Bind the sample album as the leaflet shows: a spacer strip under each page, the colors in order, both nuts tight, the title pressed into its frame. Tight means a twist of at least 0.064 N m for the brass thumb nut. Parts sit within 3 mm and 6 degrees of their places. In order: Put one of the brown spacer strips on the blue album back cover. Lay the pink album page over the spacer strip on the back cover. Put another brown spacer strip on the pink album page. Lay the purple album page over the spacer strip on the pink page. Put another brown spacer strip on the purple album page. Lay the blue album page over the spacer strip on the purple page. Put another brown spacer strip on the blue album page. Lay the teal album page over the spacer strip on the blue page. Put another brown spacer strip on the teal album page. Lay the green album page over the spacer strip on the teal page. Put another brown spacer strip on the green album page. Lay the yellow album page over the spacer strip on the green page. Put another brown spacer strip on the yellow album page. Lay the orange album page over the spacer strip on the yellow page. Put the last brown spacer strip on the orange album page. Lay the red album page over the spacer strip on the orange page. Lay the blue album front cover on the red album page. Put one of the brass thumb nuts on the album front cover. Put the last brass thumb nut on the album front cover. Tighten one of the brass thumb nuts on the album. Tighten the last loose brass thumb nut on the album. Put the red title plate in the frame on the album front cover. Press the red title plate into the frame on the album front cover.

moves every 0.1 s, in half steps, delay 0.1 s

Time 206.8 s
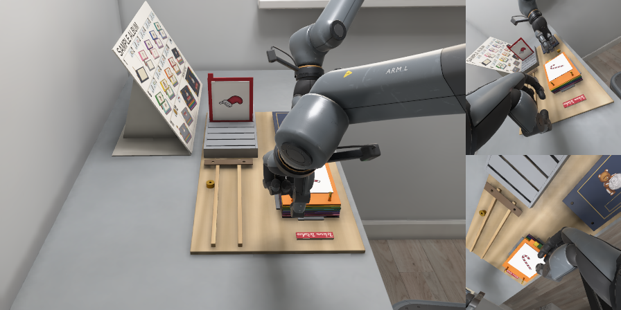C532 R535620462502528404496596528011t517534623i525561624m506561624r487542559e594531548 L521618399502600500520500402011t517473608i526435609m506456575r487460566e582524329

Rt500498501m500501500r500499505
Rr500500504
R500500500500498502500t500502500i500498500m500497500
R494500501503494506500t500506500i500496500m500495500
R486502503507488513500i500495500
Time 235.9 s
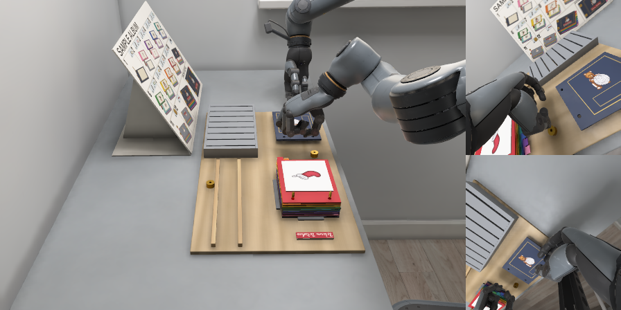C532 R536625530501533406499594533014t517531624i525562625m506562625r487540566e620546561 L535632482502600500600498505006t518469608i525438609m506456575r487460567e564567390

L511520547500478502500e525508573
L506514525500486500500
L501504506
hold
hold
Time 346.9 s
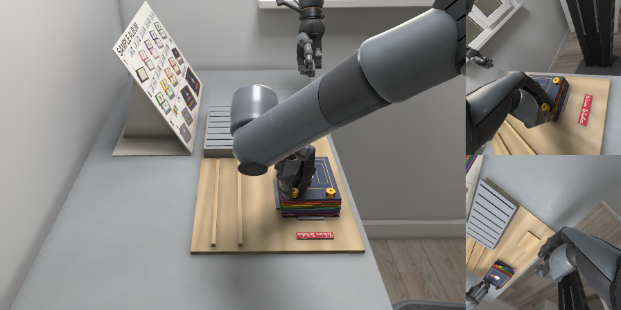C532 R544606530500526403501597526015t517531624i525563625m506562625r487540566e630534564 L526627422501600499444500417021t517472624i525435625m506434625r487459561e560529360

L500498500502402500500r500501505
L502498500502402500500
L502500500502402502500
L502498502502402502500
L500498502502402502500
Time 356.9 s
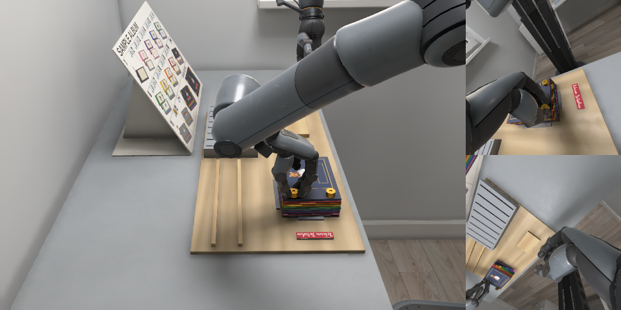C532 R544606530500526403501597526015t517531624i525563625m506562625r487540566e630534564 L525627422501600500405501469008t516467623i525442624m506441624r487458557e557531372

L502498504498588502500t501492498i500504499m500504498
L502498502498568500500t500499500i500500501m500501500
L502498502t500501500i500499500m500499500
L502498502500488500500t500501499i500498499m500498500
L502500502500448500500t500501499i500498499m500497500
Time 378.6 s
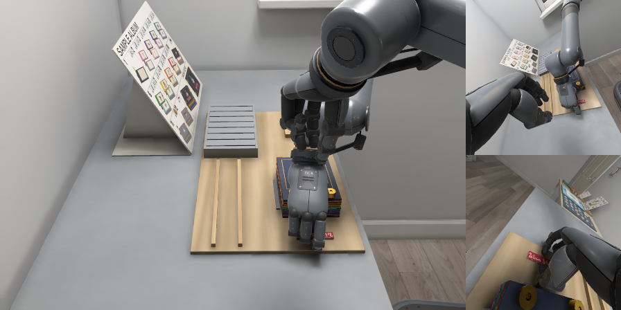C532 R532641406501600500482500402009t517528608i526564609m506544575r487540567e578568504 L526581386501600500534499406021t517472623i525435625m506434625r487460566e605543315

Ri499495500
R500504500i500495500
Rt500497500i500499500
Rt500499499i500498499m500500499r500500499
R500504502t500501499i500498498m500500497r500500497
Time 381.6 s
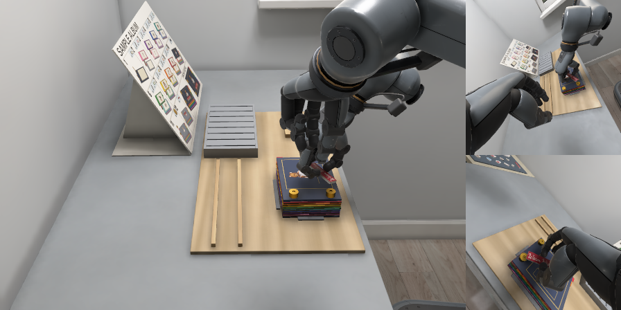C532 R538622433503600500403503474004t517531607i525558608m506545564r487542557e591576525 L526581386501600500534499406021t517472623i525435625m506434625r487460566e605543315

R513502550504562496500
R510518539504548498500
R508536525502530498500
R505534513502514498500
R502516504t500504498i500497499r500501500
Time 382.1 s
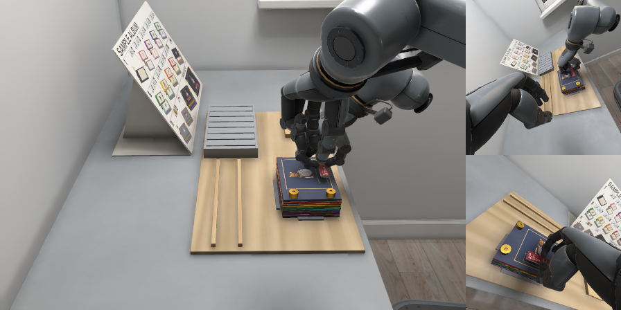C532 R540626443505600500402505517003t517531607i525557608m506545564r487542557e596583524 L526581386501600500534499406021t517472623i525435625m506434625r487460566e605543315

hold
hold
hold
hold
hold
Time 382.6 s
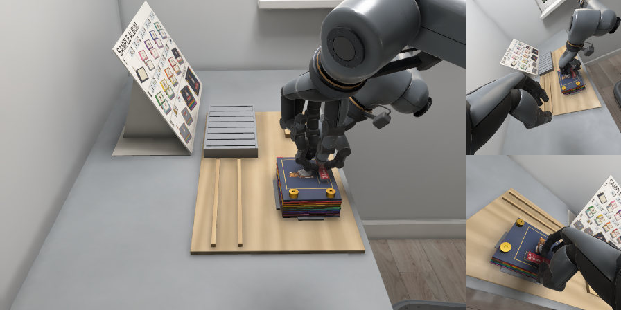C532 R540627443505600500402505518003t517532607i525557608m506545564r486543557e597583523 L526581386501600500534499406021t517472623i525435625m506434625r487460566e605543315

R500502500
R498504498500504500500
R498508498
R498506498500502500500
R500504500t502505499i500496499
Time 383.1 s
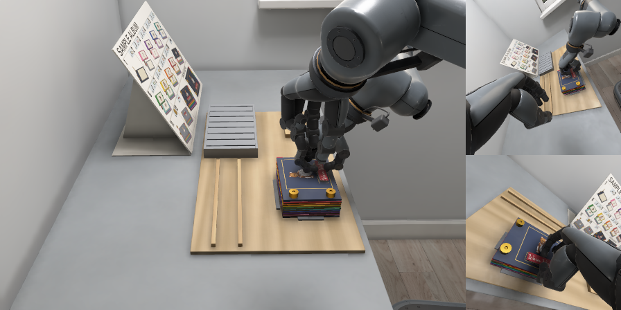C532 R540628443505600500402505520003t517532607i525557609m506545564r486543557e597584523 L526581386501600500534499406021t517472623i525435625m506434625r487460566e605543315

hold
R502504502
R500504500
R500500500
hold
hold
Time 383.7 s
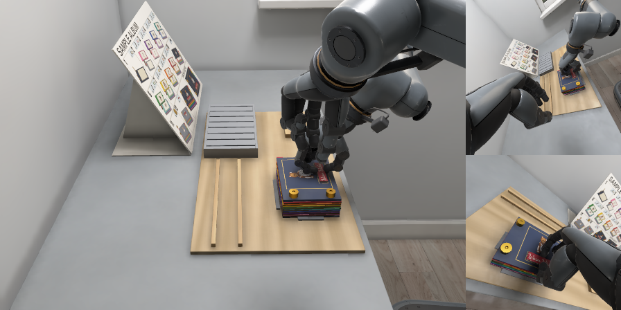C532 R540629443505600500402505520003t517532608i525558609m506545564r486543557e597584522 L526581386501600500534499406021t517472623i525435625m506434625r487460566e605543315

hold
hold
hold
R500500500
R500498500500498500500
R500500500
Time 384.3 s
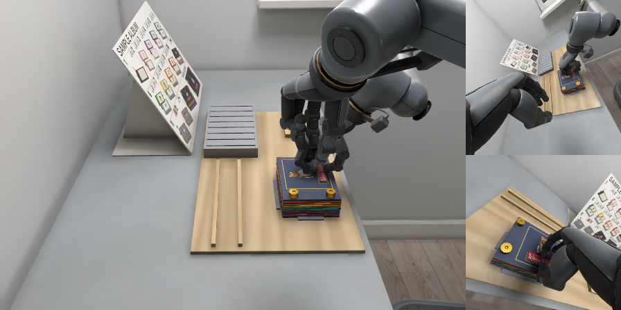C532 R540629443505600500402505520003t517532608i525558610m506545564r486543557e597584522 L526581386501600500534499406021t517472623i525435625m506434625r487460566e605543315

Rt501504498i500497498
Rt500501499i500499499
Rt500499500i500501500
Rt500498500
Rt500498500i500503500
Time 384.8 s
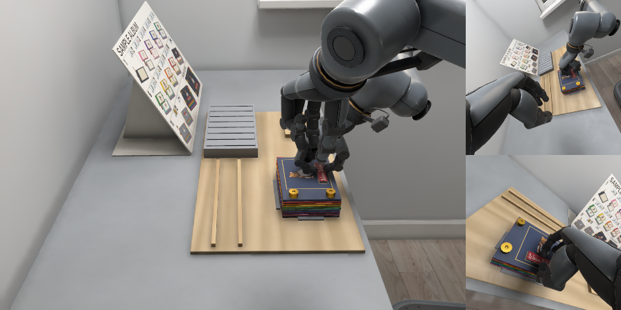C532 R540629443505600500402505519004t517531608i525558609m506545564r486543557e597584523 L526581386501600500534499406021t517472623i525435625m506434625r487460566e605543315

Rt500496500i501506500m500499503r500499502
Rt500499500i501505500m500500506r500499505
Ri500503500m500500506r500498507
Rm500500506r500498506
R502496500m500499505r500499504
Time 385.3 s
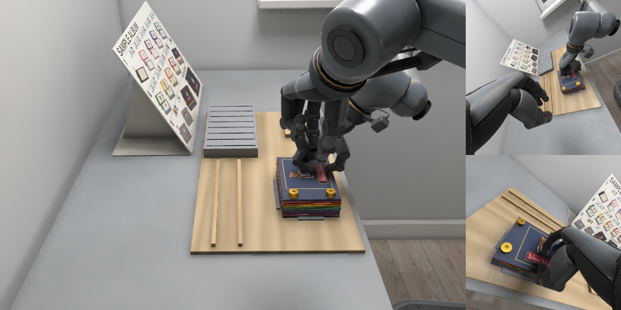C532 R540629443505600500402505519009t517529608i525564609m506544569r487541562e597584523 L526581386501600500534499406021t517472623i525435625m506434625r487460566e605543315

R502492500r500500503
R500490502m500500502
R500490500t500502500i500497500m500500501r500500501
Rt500504500i500494500
R502498500t500504500
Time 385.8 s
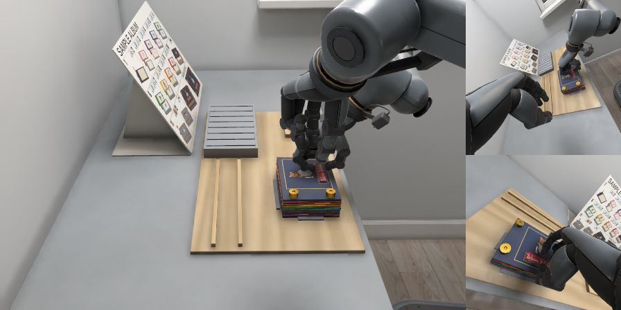C532 R540627443505600500402505519008t517529608i525563609m506544574r487541567e596584523 L526581386501600500534499406021t517472623i525435625m506434625r487460566e605543315

Rt500503500i500494499
Rt500502500i500494499
Rt500502500i500495500
Rt500503500i500495500
Rt500504500i500496500
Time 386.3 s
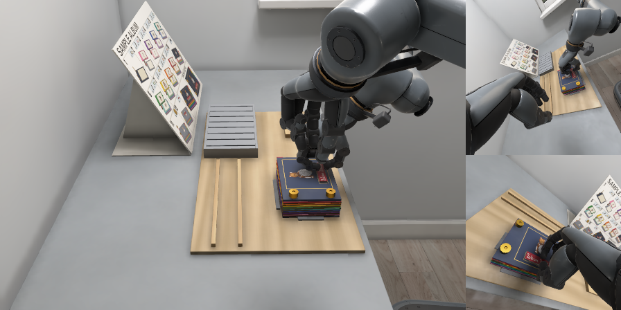C532 R540627443505600500402505519000t518534608i525554609m506544575r487540567e597584523 L526581386501600500534499406021t517472623i525435625m506434625r487460566e605543315

Rt500504500
Rt500505500
R500500500t500505500
R500504500t500501499
R500510500t501502498i500497498m500500499r500500499
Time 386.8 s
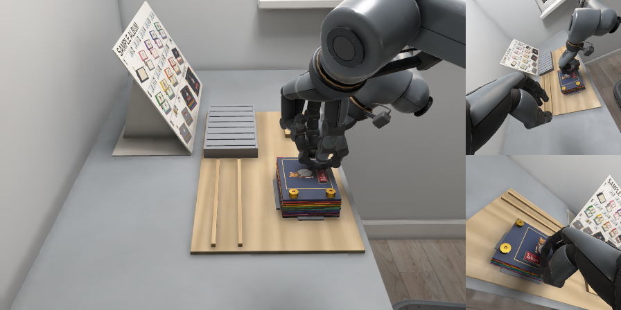C532 R540627443505600500402505519000t517539608i524551609m506544575r487540567e597584523 L526581386501600500534499406021t517472623i525435625m506434625r487460566e605543315

R502512500m500500497r500500497
R502514500
R502516500t501503499i500497499m500500497r500500497
R502518500t501504499i500496499m500500497r500500497
R502518500m500500497
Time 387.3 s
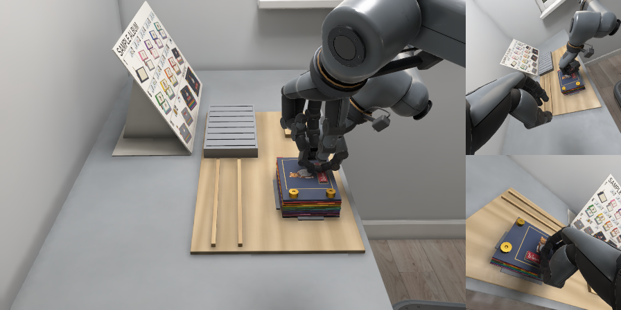C532 R540628443504600500402504519000t517539607i524550608m506544572r487540564e597584523 L526581386501600500534499406021t517472623i525435625m506434625r487460566e605543315

R502520500t501504499m500500497r500500497
R504522502m500500497r500500497
R504522502
Rm500500497r500501498
hold
hold
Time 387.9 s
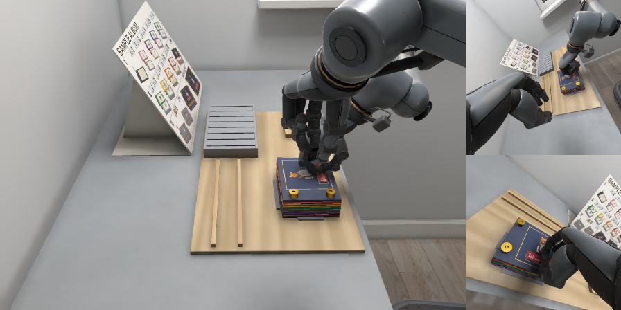C532 R540629443504600499402504519000t517539606i524549607m506544566r487541559e597584523 L527581386501600500534499406021t517472623i525435625m506434625r487460566e605543315

R504522502m500501499r500501499
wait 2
R504494504
R503466510502496496500i500498500
R492446539500486500500t500498501i500505500m500500502r500500502
R486444575500474502500t500487502i501518501m500499507r500499505
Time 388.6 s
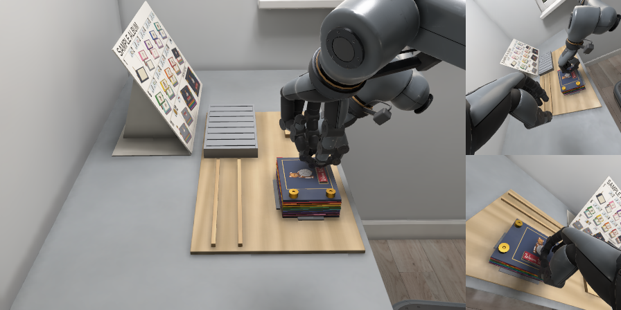C532 R540624444505600500401505516000t517539607i524549609m506545564r487542557e597584524 L526582385501600500534499406021t517472623i525435625m506434625r487460566e605543315

R484454597500468504500t500478501i502521501m500499509r500500507e538440602
R483464605498464504500t500480501i502522500m500499508r500499506
R479468604498462504500t500487499i501513500m500500505r500499505
R479468604498464504500
R482468603498464502500
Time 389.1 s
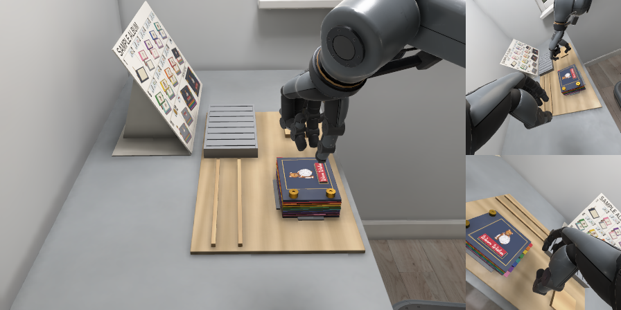C532 R535613471502600500401502485026t517517608i527575609m506543575r487541566e608568548 L526581386501600500534499406021t517472623i525435625m506434625r487460566e605543315

R482468603498464504500
R483470589498470504500
R485476569500476504500e530434525
R490486539
R497496512500496500500
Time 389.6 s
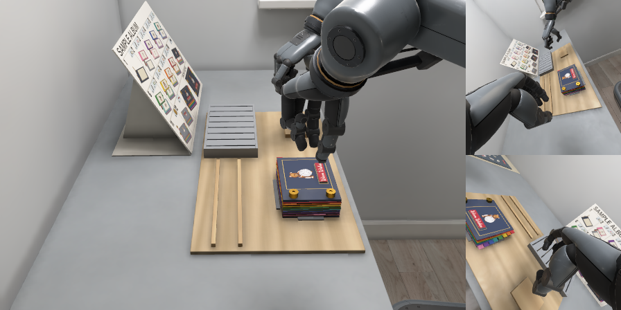C532 R530606493498600500409498458027t517516608i527576609m506544575r487540567e622548562 L526581386501600500534499406021t517472623i525435625m506434625r487460566e605543315

R500500500
hold
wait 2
R502502500
hold
hold
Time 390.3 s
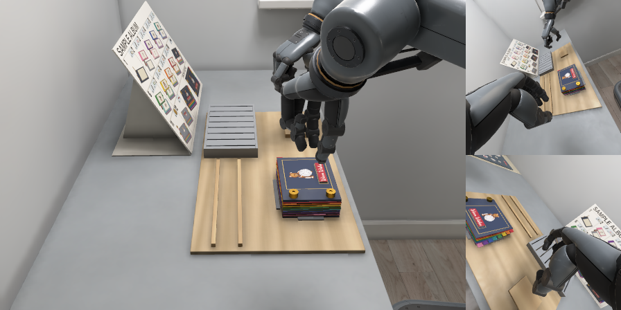C532 R530606494499600499410499457027t517516608i527576609m506544575r487540567e622546562 L526581386501600500534499406021t517472623i525435625m506434625r487460566e605543315

hold
R500502502
hold
R500500500
hold
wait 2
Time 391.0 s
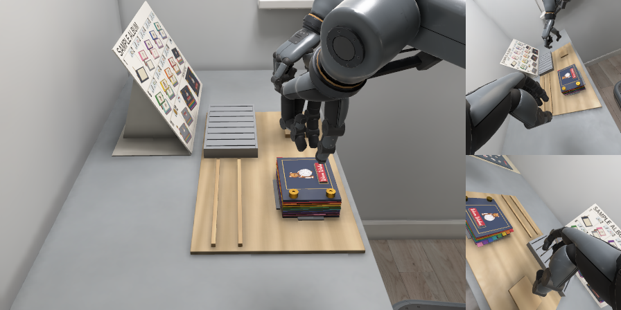C532 R530606494499600499410499457027t517516608i527576609m506544575r487540567e622546562 L526581386501600500534499406021t517472623i525435625m506434625r487460566e605543315

hold
hold
hold
hold
hold
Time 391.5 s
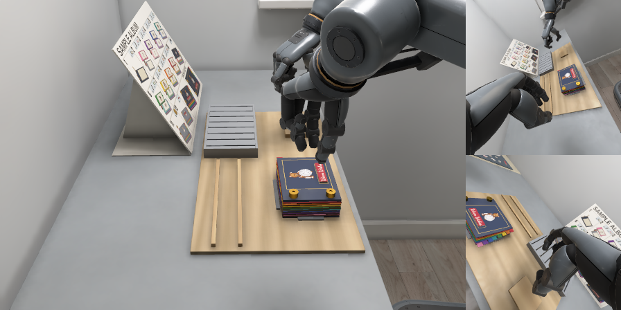C532 R530606494499600499410499457027t517516608i527576609m506544575r487540567e622546562 L526581386501600500534499406021t517472623i525435625m506434625r487460566e605543315

done
